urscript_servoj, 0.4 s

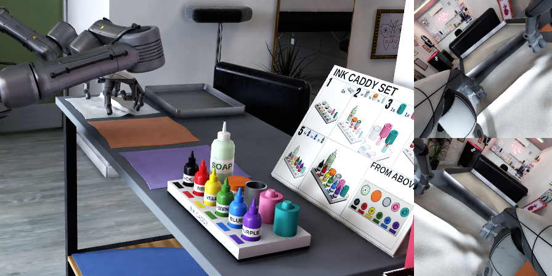R joints 100 31 -77 96 -119 90 -86, 600 65 20, 9 -1 -100, 99 -13 9, 73, tips 11 4 134, 26 93 136, 6 92 136, -11 43 71. L joints 95 82 -100 130 52 -48 74, 621 249 19, 9 -1 -100, -97 23 -9, 72, tips 11 -4 134, 26 -93 135, 7 -93 135, -11 -43 71. Torso joints 486. Base. Camera -295 -1547 525, 58 76 -31, 81 -59 6
servoj([1.7497, 0.5325, -1.3358, 1.6836, -2.0795, 1.5691, -1.4924]) # right
rq_move(77) # right
set_thumb([0.011, 0.004, 0.134]) # right
set_index([0.026, 0.093, 0.136]) # right
set_middle([0.006, 0.092, 0.136]) # right
set_ring([-0.011, 0.043, 0.071]) # right
servoj([1.6660, 1.4329, -1.7493, 2.2702, 0.9028, -0.8433, 1.2926]) # left
rq_move(77) # left
set_thumb([0.011, -0.004, 0.134]) # left
set_index([0.026, -0.093, 0.135]) # left
set_middle([0.007, -0.093, 0.135]) # left
set_ring([-0.011, -0.043, 0.071]) # left
set_torso([0.486])
set_base([0.000, 0.000, 0.0000])

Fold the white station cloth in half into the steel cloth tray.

servoj([1.7424, 0.5377, -1.3435, 1.6462, -2.0945, 1.5398, -1.5258]) # right
rq_move(119) # right
set_thumb([0.013, 0.015, 0.134]) # right
set_middle([0.006, 0.093, 0.136]) # right
servoj([1.6567, 1.4042, -1.7437, 2.2255, 0.9010, -0.8278, 1.2839]) # left
rq_move(120) # left
set_thumb([0.012, -0.013, 0.134]) # left
set_middle([0.007, -0.092, 0.135]) # left
set_ring([-0.011, -0.043, 0.072]) # left
